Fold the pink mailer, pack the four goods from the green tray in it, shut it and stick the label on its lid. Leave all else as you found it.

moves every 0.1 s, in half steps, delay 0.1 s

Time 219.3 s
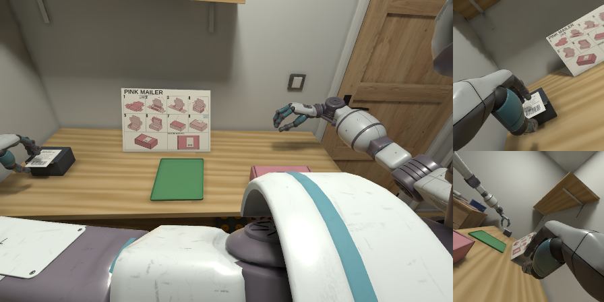C534 R572620485433574498426433498014t521541653i530575654m506575655e658607386 L327637418506590543508542410052t521478653i530406655m505405654e403579298

L496512541e525528558
L495498537
L498500534t500497500i500502500m500501500
L499496520t500494500i500505500m500505500
L500498503i500505500
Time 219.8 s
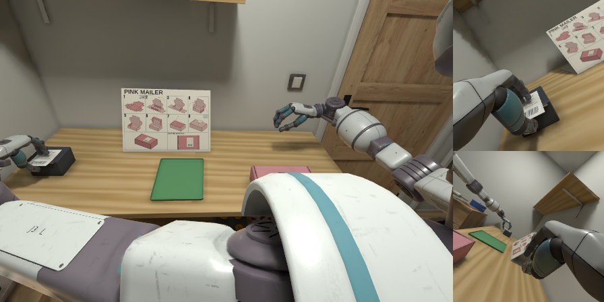C534 R572620485433574498426433498014t521541653i530575654m506575655e658607386 L326640427506590543508542410050t521477653i530407655m505406654e408583313

L499496493t500495500i500505500m500505500
L501496492t500496500i500505500m500505500
L500496494t500496500i500505500m500505500
L500498494t500495500i500505500m500505500
L502498496t500495500i500505500m500505500
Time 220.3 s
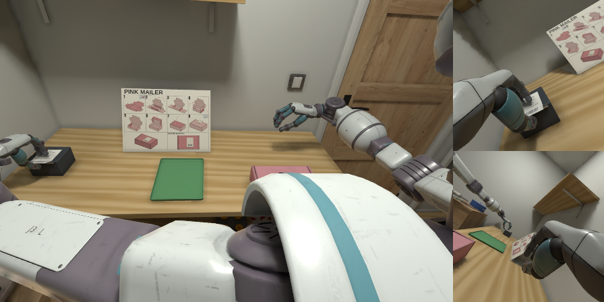C534 R572620485433574498426433498014t521541653i530575654m506575655e658607386 L326639426505590543508542410035t521470654i530415655m505414654e406582309

L502498493t500495500i500505500m500505500
L502496493t500495500i500505500m500505500
L500496494t500495500i500505500m500505500
L500496494t500495500i500505500m500505500
L500498494t500495500i500506500m500505500
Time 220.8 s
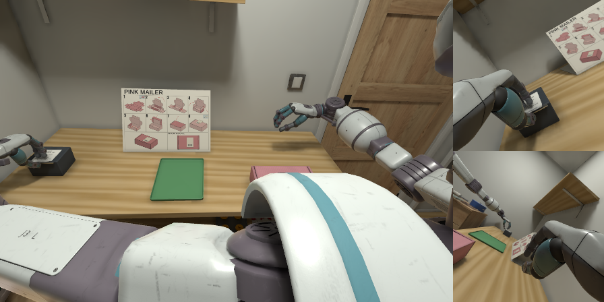C534 R572620485433574498426433498014t521541653i530575654m506575655e658607386 L326638425505590543508542410019t521462654i530423655m505422654e405582306

L500496494t500495500i500506500m500505500
L500496494t500495500i500506500m500505500
L502496493t500494500i500506500m500505500
L502496493t500494500i500506500m500505500
L500496494t500494500i500505500m500505500
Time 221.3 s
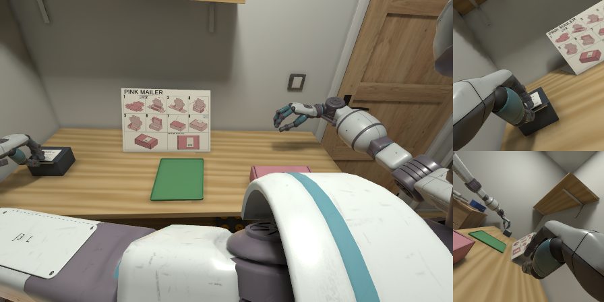C534 R572620485433574498426433498014t521541653i530575654m506575655e658607386 L327637423505590543508542410003t522454654i530431655m505430654e404581303

L500498494t500495499i500502499m500505500
Lt500495498i500506498m501502499
Lt501490496i500509496m501503497
Lt501486494i500512495m501505496
Lt501487495
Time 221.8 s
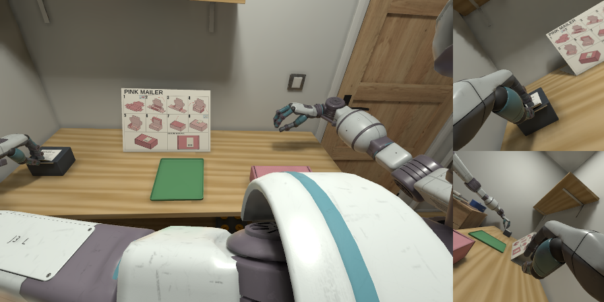C534 R572620485433574498426433498014t521541653i530575654m506575655e658607386 L327637423505590543508543410000t522451653i530433655m506431654e404580302

Lt501488496
hold
L500500497
R501500499 L500488503
R503500497 L498470507
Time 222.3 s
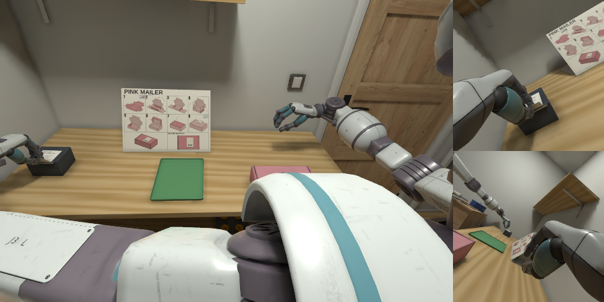C534 R572620485433574498426433498014t521541653i530575654m506575655e658607386 L327636422505590543508542410000t522450652i531434655m506432654e403580301

R504500496 L499446514
R503500495 L499428517
R504500496 L501408510
R504500496 L510400499499500501500
R505500493 L542414493496500501500
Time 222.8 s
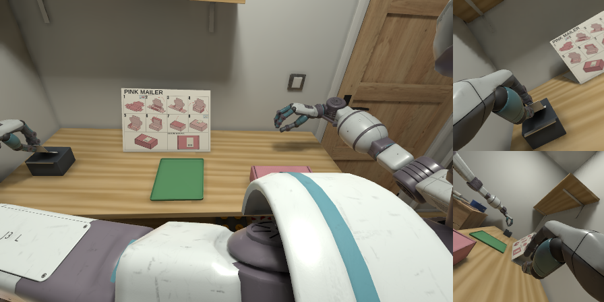C534 R573620484433574498426433498014t521541653i530575654m506575655e660608385 L327619425505590543508542410000t522449652i531434654m506432654e402572299

R505500493 L580440494492502499500
R504500496 L604468496487504498500
R504500496 L613482501487504498500
R503502497 L615490503487506498500
R503500497 L615490503487506498500
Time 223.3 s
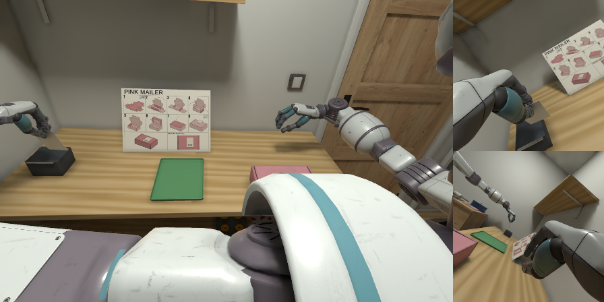C534 R574620483433574498426433498014t521541653i530575654m506575655e661609384 L350607424506594533506533406000t522449652i531434654m506432654e398561282

R502498496 L615488503486504496500
R503498495 L615488503486504496500
R504500496 L613486501487506498500
R504500496 L615486503487506498500
R504502496 L616490504487504498500
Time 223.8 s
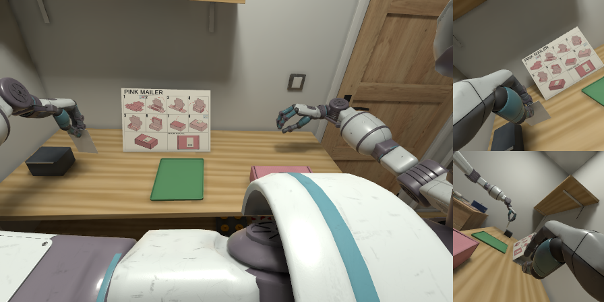C534 R575620482433574498426433498014t521541653i530575654m506575655e663610383 L381604425508597522502522402000t522449652i531434654m506432654e398558277

R504500496 L614492506490504498500
R504500496 L614492506492504497500t502490497m500505498
R503500495 L614492508493504498500e499504520
R503502495 L616496510496504498500
R503500497 L614494511
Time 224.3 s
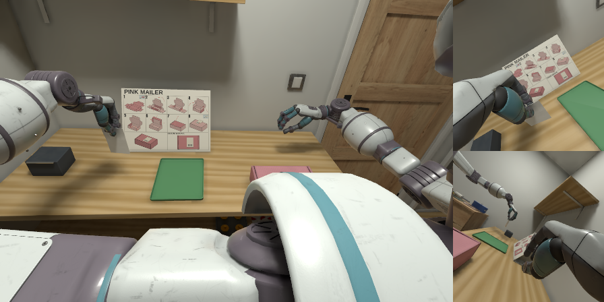C534 R576620481433574498426433498014t521541653i530575654m506575655e664610382 L412602426510599513500514401000t522450653i531434654m506432654e398559281

R504500496 L614500511501504499500
L614498514
R503500495 L614500514504502499500
R503500495 L615500516504502499500e505516539
R504500496 L614500514504504499500
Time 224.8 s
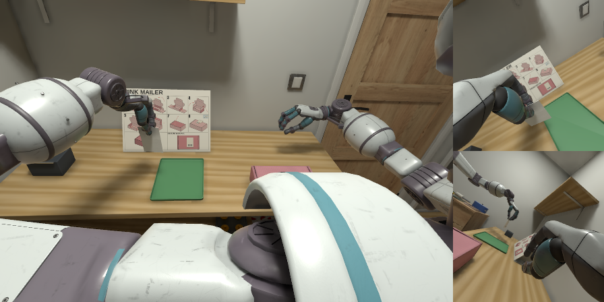C534 R577620479433575498426433498014t521541653i530575654m506575655e666611381 L442602430511598515498516401000t522450653i531434654m506432654e399563290

R503500497 L615498516504504499500
R504500496 L615502516504502499500
R504500496 L614502517507500499500
R504498496 L614502520510500499500
R504500496 L614504520510498499500e524532569
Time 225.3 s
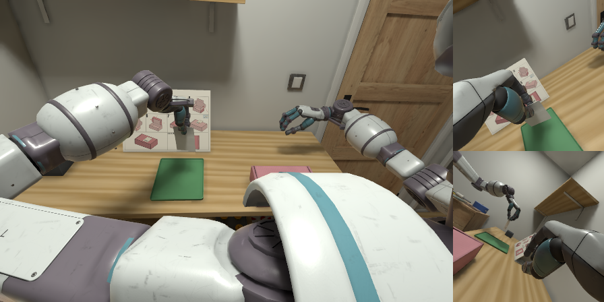C534 R578620478433574498426433498014t521541653i530575654m506575655e667611381 L473602435511597520496520402000t522450653i531434654m506432654e403571305

R504502496 L613508523513496499500e531538574
R504500496 L613508525516494500500e536544577
R504500496 L612514527518492500500e543552579
R503500495 L612514529520492498500e552558583
R503500495 L612514529520490498500e560564583
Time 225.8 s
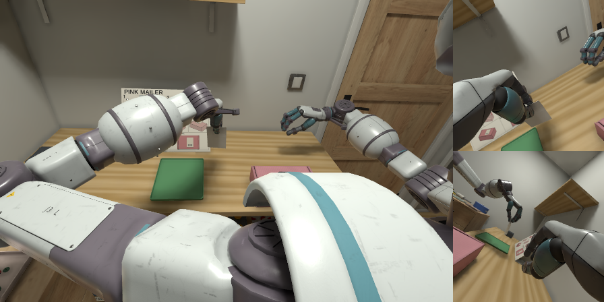C534 R579620477433575498426433498014t521541653i530575654m506575655e668612380 L503604443510594533501533406000t522450653i531434654m506432654e413584326

R503500495 L612516529521490500500e570566585
R503498497 L610514531521490500500e579566583
R504502496 L612518529523490499500e587568578
R504500496 L612518524523490499500e592566571
R504498496 L612518518524492500500e594562564
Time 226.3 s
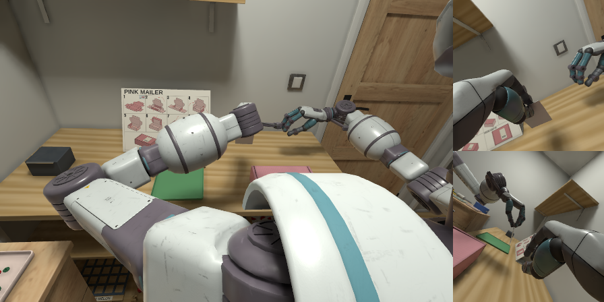C534 R580620476433575498426433498014t521541653i530575654m506575655e670612379 L532608452507586551510550414000t522450653i531434654m506432654e434601348

R504500496 L614518508523496501500e593560557
R504498496 L615520500523498501500e592558547
R503500495 L615520494524498500500e594554540
R503498495 L608516492523500501500e587546532
L567512494515500502500e556530518
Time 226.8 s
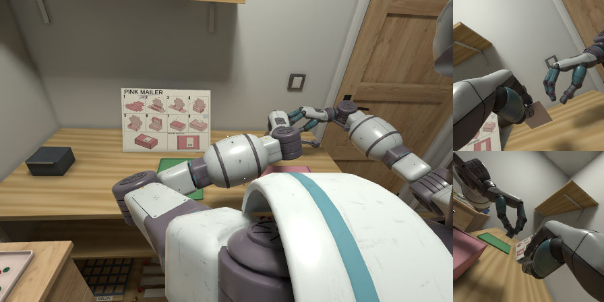C534 R581620475433575498426433498014t521541653i530575654m506575655e671613378 L562612454505573568513567427000t522450653i531434654m506432654e458615361

L524506497
hold
hold
R500500500
hold
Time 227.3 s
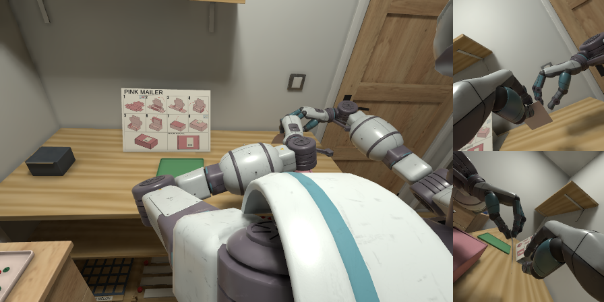C534 R581620475433575498426433498014t521541653i530575654m506575655e671613378 L568613454504570571512570430000t522450653i531434654m506432654e461617361

R503500500
R503500500 L500498500
L500498500t503489496m500506497
hold
hold
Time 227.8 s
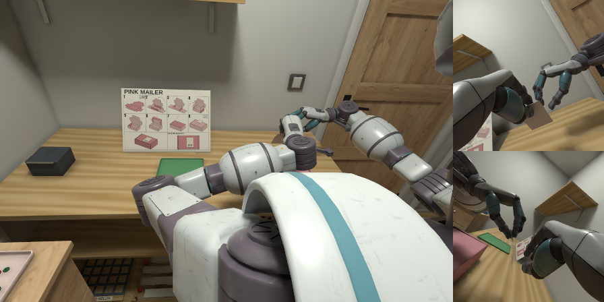C534 R581620475433574498426433498014t521541653i530575654m506575655e671613378 L568613454504570571512570430000t522450653i531434654m506433654e461617361

B496500500
B485499500
B469499500
B455498501
B446498501
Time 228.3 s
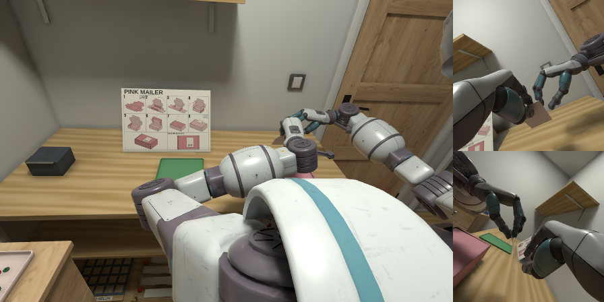C534 R582621468433574497426433498014t521541653i530575654m506575655e673613367 L569614447504571571512570429000t522450652i531434654m505433654e462617350

R502490490 B444498501
B447498501
B456498501
L499506508 B470499500
B486500500
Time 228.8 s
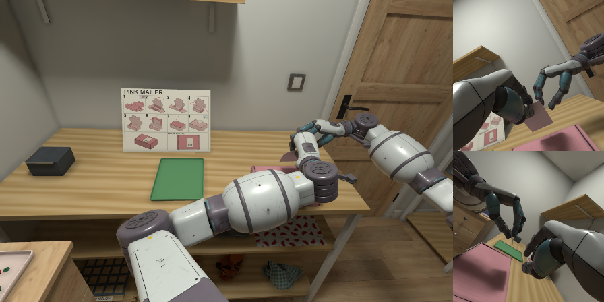C534 R585619439433574498426433497014t521541653i530575654m506575655e676613342 L571612418504570571513571430000t522450652i531434654m505433654e465617325

hold
hold
hold
hold
L502494493500500500500
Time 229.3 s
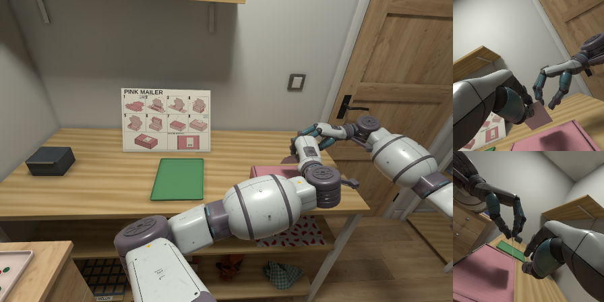C534 R585620439433574497426433498014t521541653i530575654m506575655e675613341 L571613418504570571513570430000t522450652i531434654m505433654e465617324

hold
hold
hold
hold
hold
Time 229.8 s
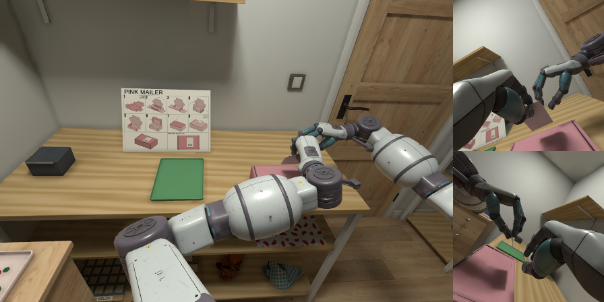C534 R585620438433575498426433498014t521541653i530575654m506575655e675613341 L572613417504570571513570430000t522450652i531434654m505433654e465617324

R469512495 L500522497510500502500
R440528489 L502546496521500506500
R432546483 L502562496524500506500e496536471
R444546482 L502554496524502506500e497528476
R470536484501500501500 L503538495517502504500e497520481
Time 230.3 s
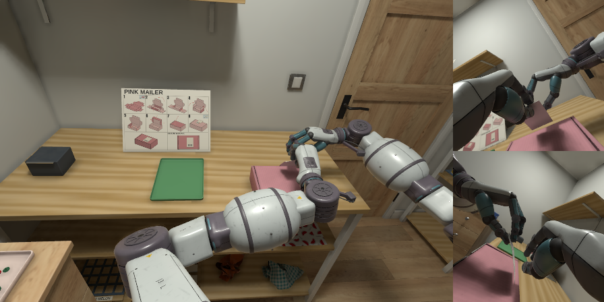C534 R574626435434575497425433498014t521541653i530575654m506575655e670618340 L572621417502560580510579440000t522450652i531434654m505433654e465623319

R492526488 L503520492
R502516493 L501516492
R500520494 L499524490
R498522494 L499528490
R500524494 L501528489
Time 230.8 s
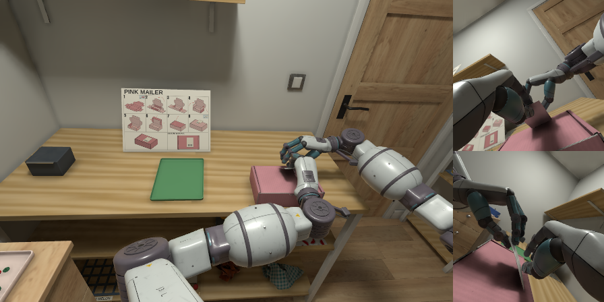C534 R572633433433574498426433497014t521541653i530575654m506575655e670622338 L572628415501556583508582444000t522450652i531434654m505433654e465627316

R500522494 L501528489e501508492
R500522494 L501526489e500506494
R500520497 L500514494
R499524499t500497500e503504497 L500510500t502490497i498511496
Rt501493501e501500499
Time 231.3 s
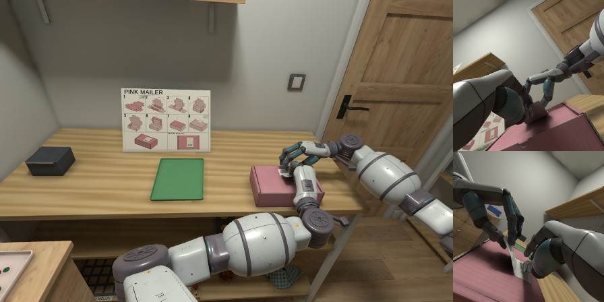C534 R572637431433574498426433497008t521547652i530575654m506575655e670623337 L572633412501556583508583444000t522450652i531434654m505433653e464628314

Rt501490502
Rt501488503
R497512500t501487504 Li500509496
Rt501485504 Lt502492497i500507497m501504498
Rt501484505 Lt501497499i500502499m500501499
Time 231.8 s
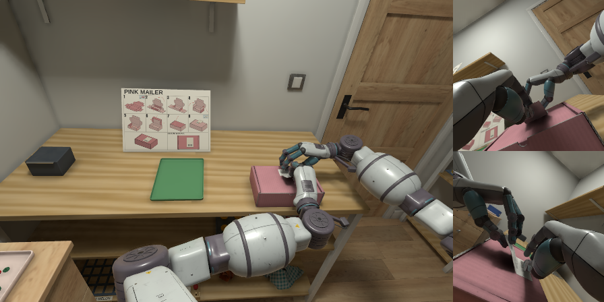C534 R572638431433574498426433497007t521548651i530575654m506575655e670623337 L572633412502556583508583444000t522450653i529435654m505433653e464628314

Rt501483505 Lt500501500i499500500m500499500
Rt502481504 Li500499500
Rt502480504 Lt500501500m500499500
Rt502479504 Lt500501500i500499500m500499500
Rt502478504 Lt500503500i500497500m500497500
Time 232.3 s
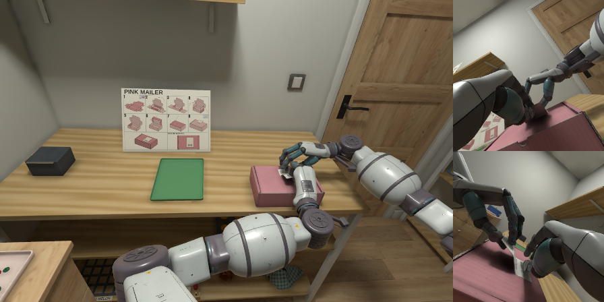C534 R572637432433574498426433497008t521547652i530575654m506575655e670623337 L572633412501556583508582444000t522452653i529433654m505432654e465628314

Rt501477504 Lt500508500i500490500m500493500
Rt501476504 Lt499511500m500492501
Rt501475504 Lt499511500
Rt502474504 Lt499508500i501498500
Lt499505500
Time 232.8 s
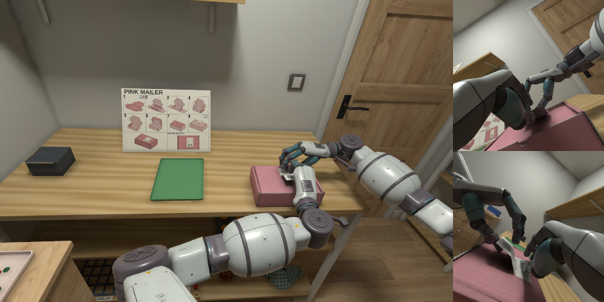C534 R572637432433574498426433497010t521545652i530575654m506575655e670623337 L572633412501556583508582444019t522463653i529423654m505423654e465628314

R500520500t502473504 L500502500
Rt502472504 L501500492t499501501
L500500484t499499501
Rt501471504 L500500479t500498500
Rt498471503 L503500473t500496500
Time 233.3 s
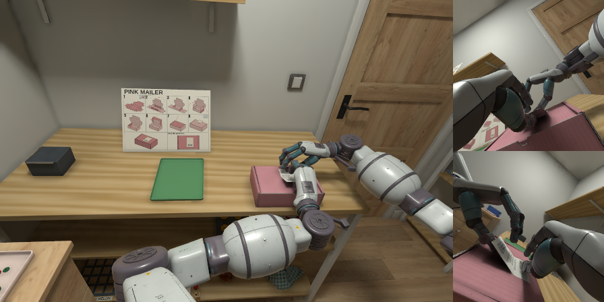C534 R572637431432574498426432497011t525544653i530575654m506575655e670623337 L572633410501556583509582444023t521467654i530423654m505423654e464629313

Rt495470503 L505496458e495506491
Rt493470503 L504492441t500496500e492506488
Rt492470503 L502478426t500497500e491508484
Rt492470503 L505464421e495508486
Rt491470503 L505474448e499504493
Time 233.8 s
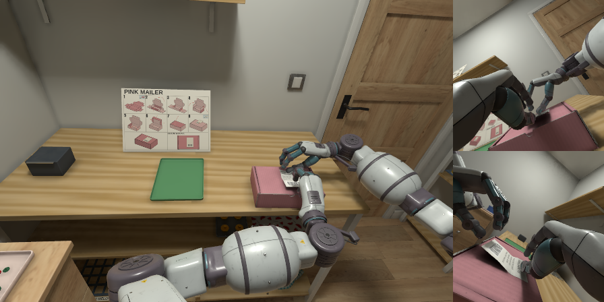C534 R572637431433574498426432497013t526542653i530575654m506575655e670623337 L573629394502556583508583444018t521462654i530423654m505423654e462631309

Rt490470502
Rt490470502 L500504506
Rt490470502
Rt489470502
L501502504
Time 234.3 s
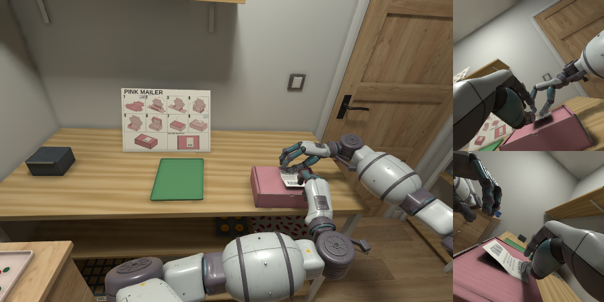C534 R572636431433574497426432497013t524542653i530575654m506575655e670623337 L574627389501556583508583444017t521461654i530423654m505423654e462631309

Rt488470502 L501502507
L501504510
Rt488470502
hold
Rt487470502
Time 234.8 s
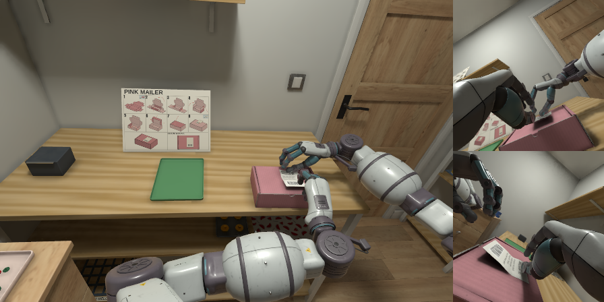C534 R572636431433574497426432497013t523542653i530575654m506575655e670623337 L574627390501556583508583444017t521461654i530423654m505423654e462631309

Rt487471502
R503510497501502499500 L483496507
R507482478501506499500t487471501 L448482511e451474484
R510474454501506499500t489473501 L421470514e426458477
R508490437t496482500 L413464510e421450471
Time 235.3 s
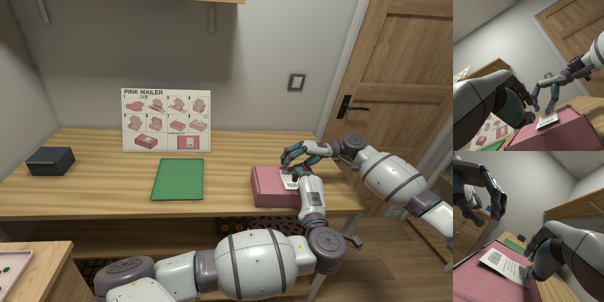C534 R573633426433574500426433499032t510523654i530575654m506575655e677624333 L564623392501556583508582444017t521461654i530423654m505423654e453627306

R505512442t502494500 L413466507e421450465
R502526469499500501500t507501501 L413464510e424446463
R498538491t509505501 L431476510e444458470
R497546500t512505502 L466490506e473480484
R496544498t513502502
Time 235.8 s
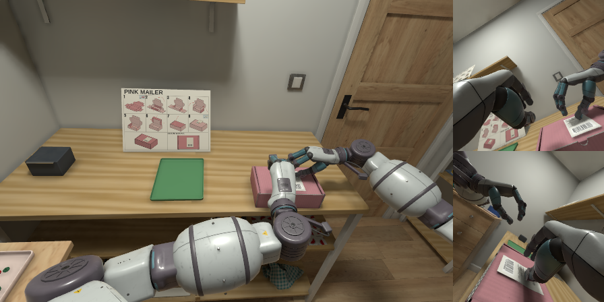C534 R574636419433575501425433499018t511537653i530575654m506575655e682627327 L546616393502556583508582444017t521461654i530423654m505423654e437616298

R495534497t513497502
R492526497t514492503
Rt513488503
R494502490t511486504
R496470477t508485504
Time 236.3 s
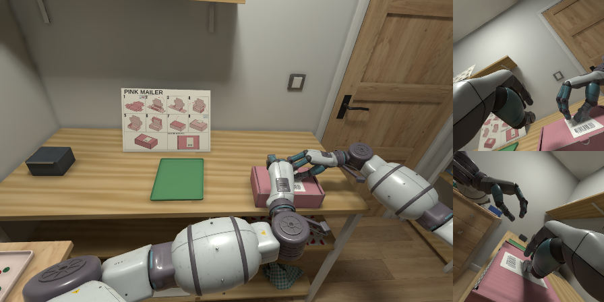C534 R573637418433574500426433499010t525545652i530575654m506575655e681628326 L546616393501556583508582444017t521461654i530423654m505423654e437616298

R501462462t504486503
R503480449t498497500e536498471
R503510455t494505499e529506469
R501524477t493508498
R499532496
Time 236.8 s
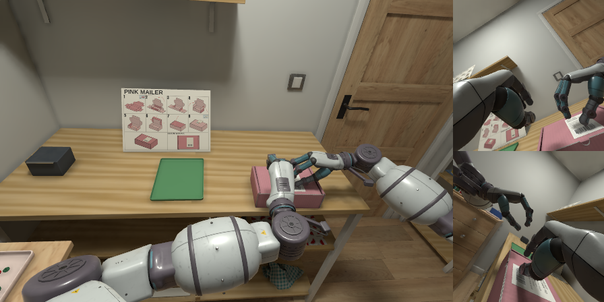C534 R574635409433575500425433500018t524537654i530575654m506575655e688629321 L546616393502556583508582444017t521461654i530423654m505423654e437616298

R499530501
R500526500
hold
R497514500t499493502
Rt499490503
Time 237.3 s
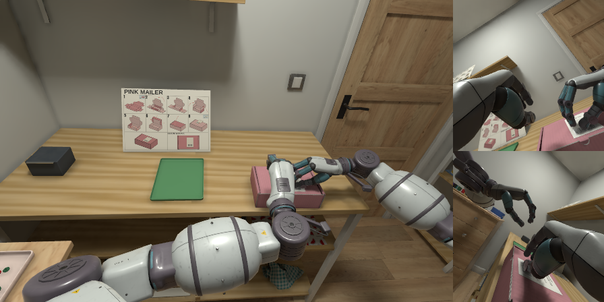C534 R574639409433574500426433500007t521548651i530575654m506575655e687630320 L546616393501556583508582444017t521461654i530423654m505423654e437616298

R497488500t499489504
R500444500t499487504
R503430500t500489503e516470515
R503456500t501499500
Rt501504499
